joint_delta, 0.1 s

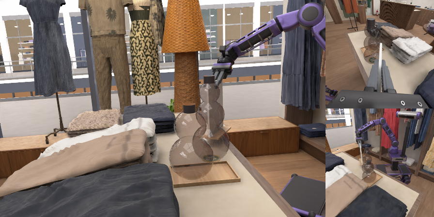R joints 4 30 18 90 -124 -72 -112, 506 288 238, -16 86 -49, 98 18 -1, 8. Torso joints 74. Camera -57 1247 401, 65 -73 -22, -75 -65 -6

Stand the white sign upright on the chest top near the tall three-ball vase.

R474528496462516550531492
